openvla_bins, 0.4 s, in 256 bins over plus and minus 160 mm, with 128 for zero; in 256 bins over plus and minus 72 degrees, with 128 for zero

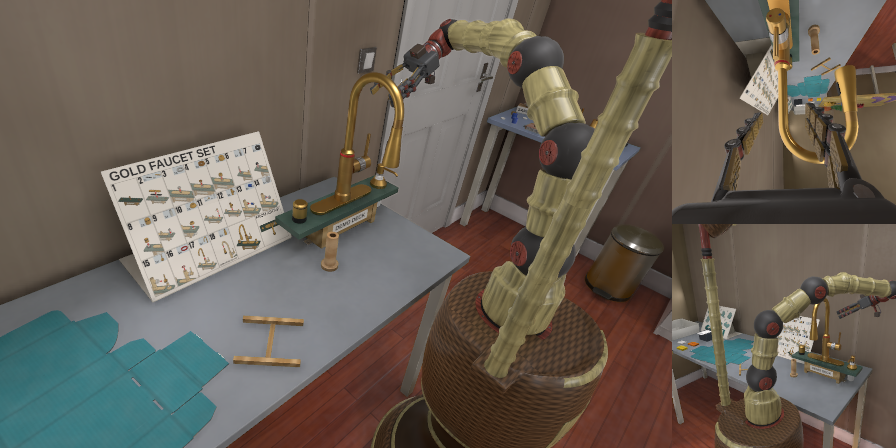R 143 -380 1218, -73 67 -15, 60 52 -61, 69. Base. Camera 818, 9 -81 -57

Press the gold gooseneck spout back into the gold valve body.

done
